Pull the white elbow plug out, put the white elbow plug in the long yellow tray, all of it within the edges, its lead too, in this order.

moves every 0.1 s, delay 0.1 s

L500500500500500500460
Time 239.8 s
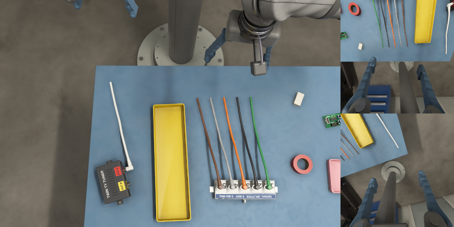C574 R457656363500600500402500518124e384611398 L537663330500600500402500518124e617618346

L495502496499499500460
L487504491499497501460
L475508482497495502460
L464511475496493503460
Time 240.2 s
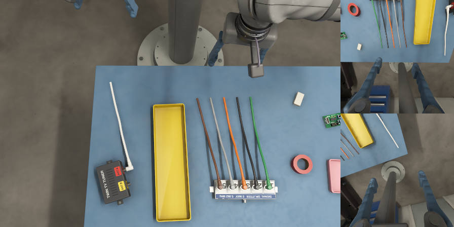C574 R457656363500600500402500518124e384611398 L533665327499600499401499515084e614619344

L456514469494491503460
L452516466494489504460
L450518464493489504460
L449519463493489505467e456518485
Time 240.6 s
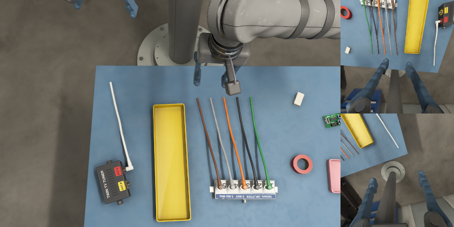C574 R457656363500600500402500518124e384611398 L515671315496600491400496502044e600622338

L448521463493489505500e455520487
L449521463493489505500e455520489
L450523463493489504500e454519492
L450524464493489504500e454517494
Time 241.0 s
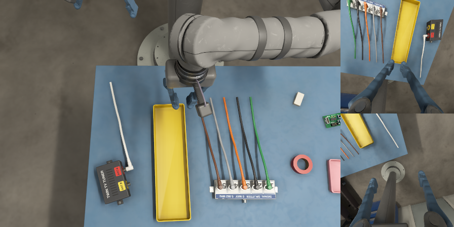C574 R457656363500600500402500518124e384611398 L498678302493598484401491489019e584628334

L450526465493489504500e455511496
L451527465493490504500e455509498
L452530466493491504500e455507499
L454532466493491504500e454509502
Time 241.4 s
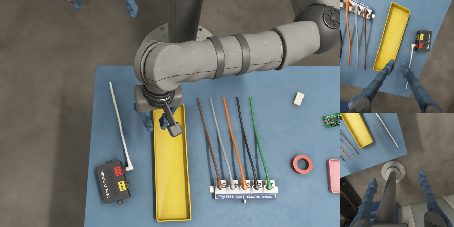C574 R457656363500600500402500518124e384611398 L483686292492597477403487479019e567631332

L457535469494492504500e455509504
L461537471495493504500e456513507
L467538476496495503500
L475537482
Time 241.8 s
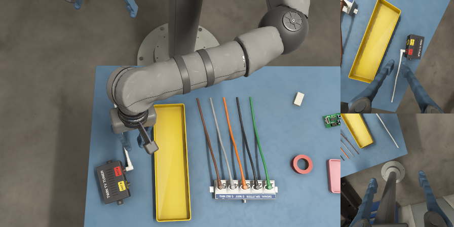C574 R457656363500600500402500518124e384611398 L468700281491595472406482471019e551635335

L484533488497499501500
L491527493
L496519496
L498510498
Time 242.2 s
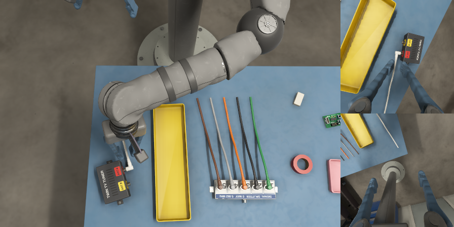C574 R457656363500600500402500518124e384611398 L465709279490595470406481471019e545640337

hold
hold
hold
L501502500
L502508499500499500500
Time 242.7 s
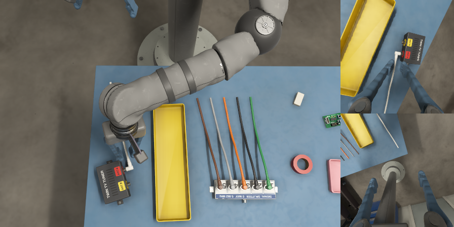C574 R457656363500600500402500518124e384611398 L464710279490595470406481471019e545641337

L503516498
L503521496
L502522495500499500500e495507503
L500520495e494505503
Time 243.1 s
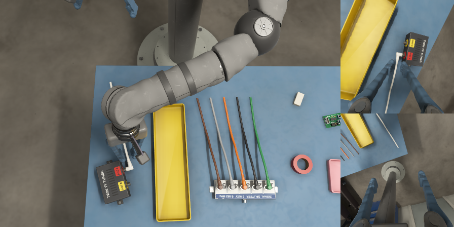C574 R457656363500600500402500518124e384611398 L465716278491595470406481470019e544644338

L499517494
L499513495
L499510495
L499506497
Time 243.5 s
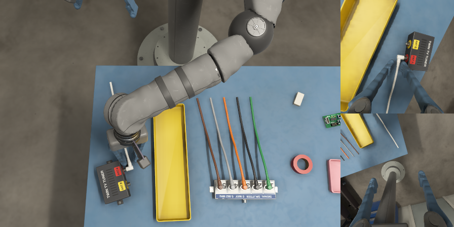C574 R457656363500600500402500518124e384611398 L465721276491595470406481470019e541645339

L499504498
hold
hold
L500501500500500500481
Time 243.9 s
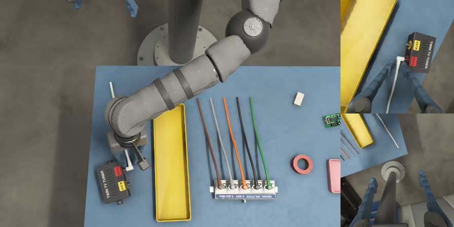C574 R457656363500600500402500518124e384611398 L465722276491595469406481470019e541646340

hold
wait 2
L500500500
hold
hold
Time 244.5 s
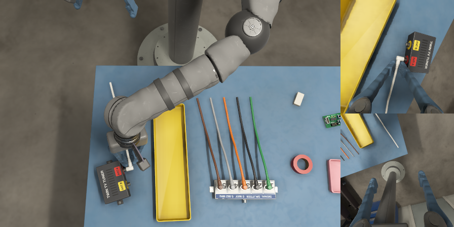C574 R457656363500600500402500518124e384611398 L465722275491595469406481470009e540646340

L502500501500497500500
L503500501500494500500
L505500501500492500500
L507500502500491500500
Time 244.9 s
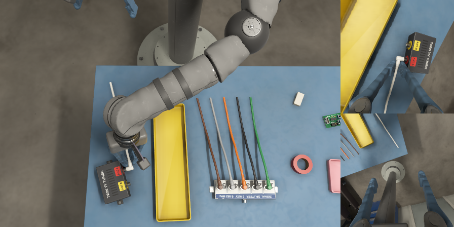C574 R457656363500600500402500518124e384611398 L465722276492595469408481466009e540646340

L509500502501491500500
L511501503501492500500
L512501503
L510501502500497500500
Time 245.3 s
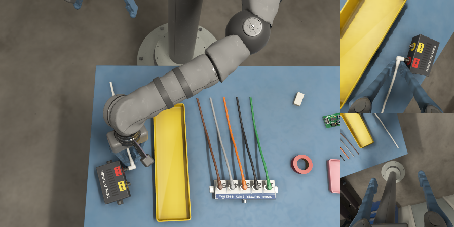C574 R458656363500600500402500518124e384611398 L468722276494595469411481458009e542646339

hold
L502500501
R500500500
hold
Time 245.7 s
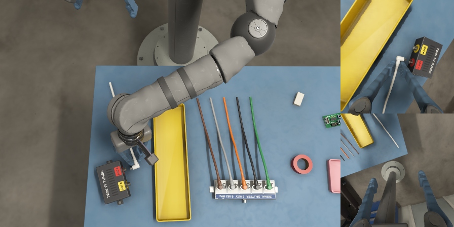C574 R457656363500600500402500518124e384611398 L469722277494595469412481458009e543646339

L500500500
hold
R500500500 L500494500
L500483500
L500468500
L500454500
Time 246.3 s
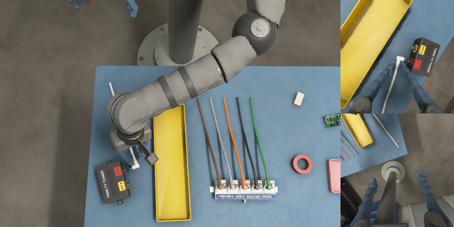C574 R457656363500600500402500518124e384611398 L469716277494595468412480458009e545643338

L501445499
L503440498501500499500
L508440494501502498500e508466494
L515442490501505498500e512468494
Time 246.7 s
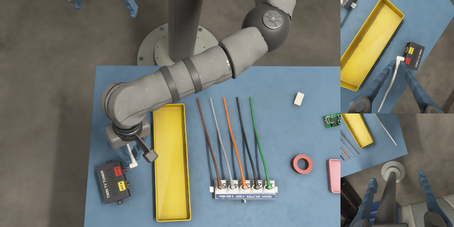C574 R457656363500600500402500518124e384611398 L470695276495595469411481459009e547631335

L525447484501508497500
L533453478501510497500
L538460475502512496500
L542468472502513496500
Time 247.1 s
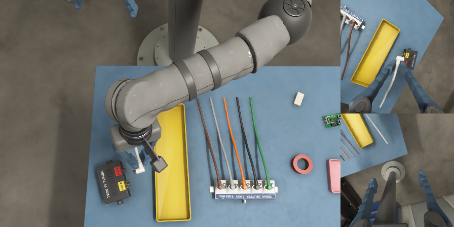C574 R457656363500600500402500518124e384611398 L481680268494595471406485470009e554621333

L542477472502512496500
L539486475501511496500
L533493479501510496500
L526497483500508497500
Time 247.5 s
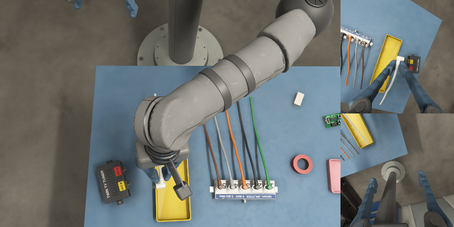C574 R457656363500600500402500518124e384611398 L493675260495596473402490481009e560617333

L518499488500506498500
L510500493
L504500497
hold
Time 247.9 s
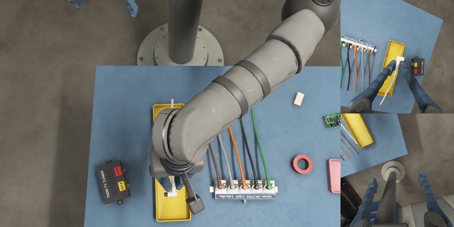C574 R457656363500600500402500518124e384611398 L498675257495596473401491487009e561616332

hold
hold
hold
hold
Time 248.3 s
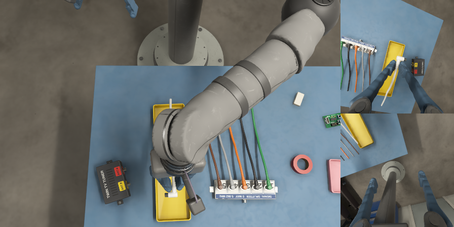C574 R457656363500600500402500518124e384611398 L498675257495596473401491487009e561616332

hold
hold
hold
hold
L500511500500499500500
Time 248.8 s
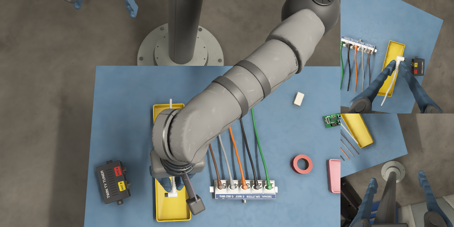C574 R457656363500600500402500518124e384611398 L498675257495596473401491486009e561616332

L499525498500498500500
L499542493498497500500
L498553487495496499500e491534501
L499558482492497499500
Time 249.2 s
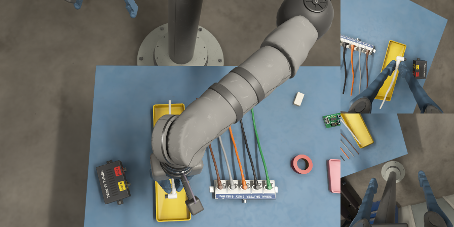C574 R458656363500600500402500518124e384611398 L497689254497595470402492483009e559623332

L500558479490498499500
L501554479490499499500
L501551482491499499500
L500545486492499499500
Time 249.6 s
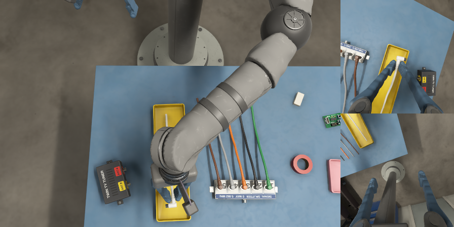C574 R457656363500600500402500518124e384611398 L498708248499592461402491482009e555635334

L500540490494500499500
L500534494
L500529497
L500522498
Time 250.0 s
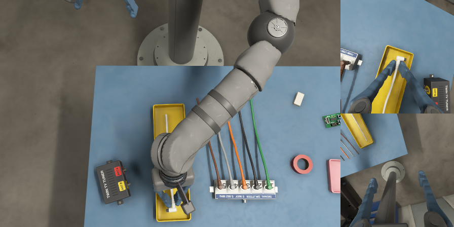C574 R457656363500600500402500518124e384611398 L498719246500590457402491483009e551642336

L500515499
L500509500
hold
hold
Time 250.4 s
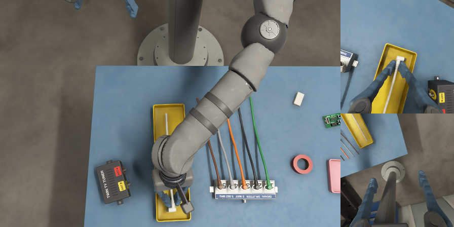C574 R457656363500600500402500518124e384611398 L498723246499590457402491483009e549645337

hold
hold
hold
L500500499500500500513
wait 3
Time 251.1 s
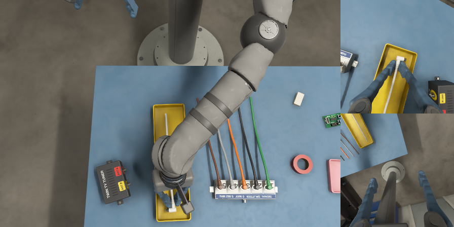C574 R457656363500600500402500518124e384611398 L498723245499590457402491483020e549645337

hold
hold
L500499501
L500493503
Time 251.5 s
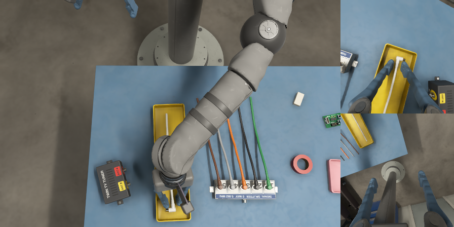C574 R457656363500600500402500518124e384611398 L498723246499590457402491483022e549645337

L500484507
L499471512
L498460517
L497451521505500500500e522473492
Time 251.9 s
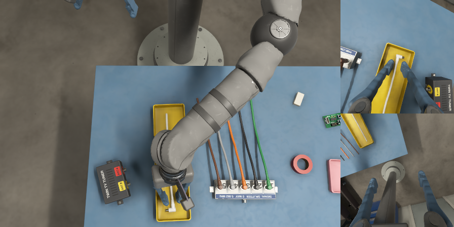C574 R457656363500600500402500518124e384611398 L497712250499590457402491483022e556640335

L496447524510499500500
L495450525516499500500
L494455526520499500500
L493462529522499500500
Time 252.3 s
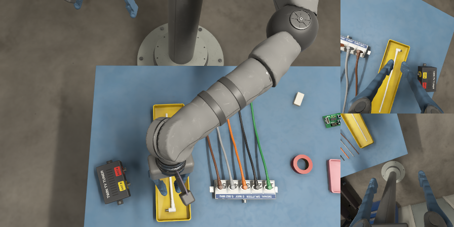C574 R458656363500600500402500518124e384611398 L496696258500596473402494480022e558629333

L491465532523499500500
L490470535520499500500
L490474537517500500540
L491481535512500500540
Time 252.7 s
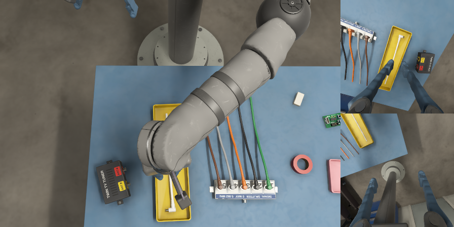C574 R457656363500600500402500518124e384611398 L493685270500600495402499479022e550621334

L493487530508500500540
L496493520504499500540
L498496510502500500540
L499499504501500500540
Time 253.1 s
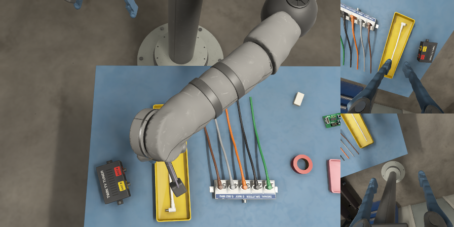C574 R457656363500600500402500518124e384611398 L491683276500600500402500479062e553619333

L500500501501500500540
L500501500500500500540
L500500500500500500540
L500500500500500500527
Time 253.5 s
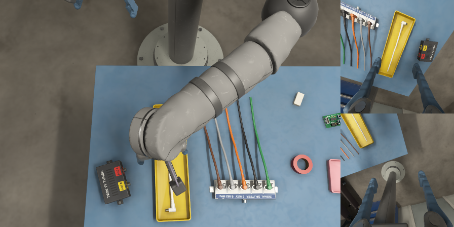C574 R457656363500600500402500518124e384611398 L491683277500600500402500479116e553619333

hold
hold
hold
hold
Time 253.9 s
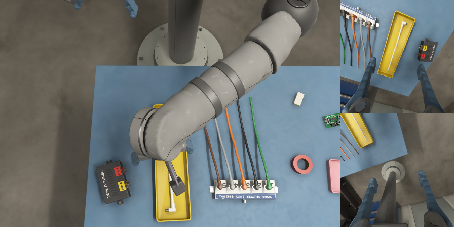C574 R457656363500600500402500518124e384611398 L491683277500600500402500478124e553619333

hold
hold
hold
hold
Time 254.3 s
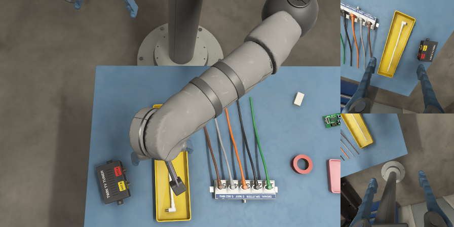C574 R457656363500600500402500518124e384611398 L491683277500600500402500478124e553619333

hold
hold
hold
hold
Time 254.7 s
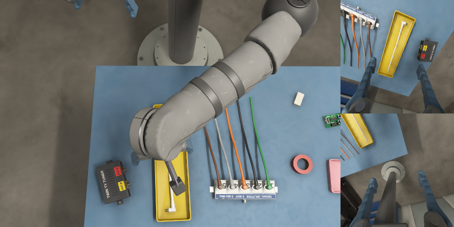C574 R457656363500600500402500518124e384611398 L491683277500600500402500478124e553619333

done
